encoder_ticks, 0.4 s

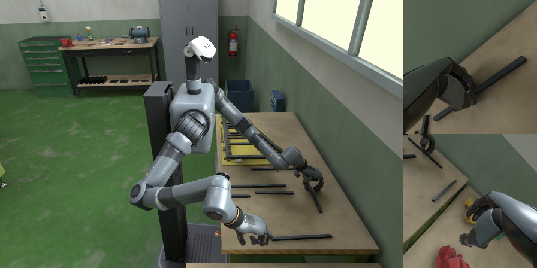R joints -37 35 54 133 78 -83 -21, 300 -518 177, 5 1 -100, 98 18 5, 41, tips 17 18 124, 26 76 125, 6 76 125, -13 41 66. L joints 43 7 -59 76 1 -76 74, 611 -80 22, 7 0 -100, -100 -7 -7, 18, tips 16 -29 123, 25 -64 124, 6 -64 125, -13 -40 66. Torso joints 706. Base. Camera 231 -1091 909, -12 85 -51, 99 12 -4
1626,2450,2668,3562,2940,1107,1804,41,17,18,124,26,76,125,6,76,125,-13,41,66,2534,2130,1372,2908,2062,1185,2889,18,16,-29,123,25,-64,124,6,-64,125,-13,-40,66,706,0,0,2048

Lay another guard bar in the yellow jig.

1627,2451,2667,3561,2939,1107,1804,42,16,17,123,26,76,125,6,76,125,-13,41,66,2532,2127,1368,2894,2058,1197,2894,18,16,-30,123,25,-64,124,6,-65,125,-13,-41,66,706,0,0,2048
